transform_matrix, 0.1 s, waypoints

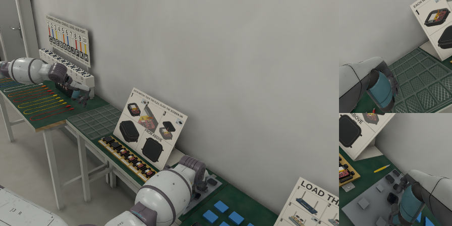R 891 -407 34, 3 -7 -100, 90 43 0, 22, tips 24 28 133, 25 88 136, 8 54 93. L 668 431 117, 0 0 -100, -98 -21 0, 0, tips 30 -54 100, 26 -60 154, 8 -54 93. Base. Camera 303 -979 868, 51 71 -49, 83 -55 8
right matrix: -0.428 0.903 0.027 0.891 0.901 0.429 -0.065 -0.407 -0.070 -0.004 -0.998 0.034; gripper: 0.022; thumb: 0.024 0.028 0.133; index: 0.025 0.088 0.136; middle: 0.008 0.054 0.093
left matrix: 0.206 -0.979 0.000 0.668 -0.979 -0.206 -0.003 0.431 0.003 0.000 -1.000 0.117; gripper: 0.000; thumb: 0.030 -0.054 0.100; index: 0.026 -0.060 0.154; middle: 0.008 -0.054 0.093
base: 0.000 0.000 0.000

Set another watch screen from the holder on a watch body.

right matrix: -0.427 0.903 0.041 0.898 0.901 0.429 -0.058 -0.403 -0.070 0.012 -0.997 0.011
left matrix: 0.204 -0.979 0.004 0.668 -0.979 -0.204 -0.012 0.430 0.013 -0.002 -1.000 0.116; thumb: 0.030 -0.054 0.101; index: 0.026 -0.059 0.154
base: 0.000 0.000 -0.001
